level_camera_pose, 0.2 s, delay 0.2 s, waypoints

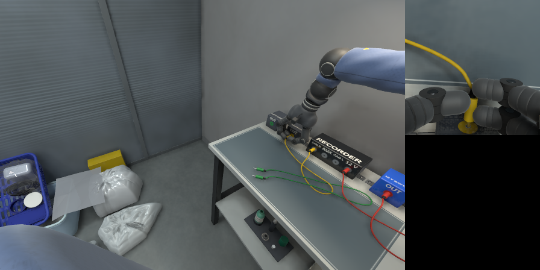R 387 493 618, -14 98 15, -56 -20 80, 1, tips 0 -14 158, 15 9 160, -15 11 160. Base. Camera 523, 0 61 79, 100 0 0
R597623405486598515444480580001t500500500i500500500m500500500 B500500500

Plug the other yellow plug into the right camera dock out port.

R600623406486598515444480580000t500521485i500482489m500481489
